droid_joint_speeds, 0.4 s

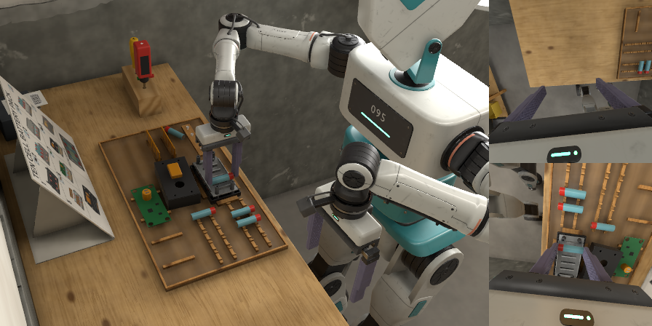R joints 86 56 -85 116 -92 92 -26, 408 -239 76, 0 0 -100, 100 -7 0, 64. L joints 123 49 -100 98 -67 101 -131, 441 251 261, 0 0 -100, 0 -100 0, 128. Torso joints 371. Base. Camera 975 753 1154, -40 -62 -67, -86 50 5

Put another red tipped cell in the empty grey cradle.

[-0.03, 0.00, -0.09, -0.01, -0.06, -0.09, 0.00, 0.38, 0.00, 0.00, 0.00, 0.00, 0.00, 0.00, 0.00, 0.00, -0.001, 0.000, 0.000, 0.000]
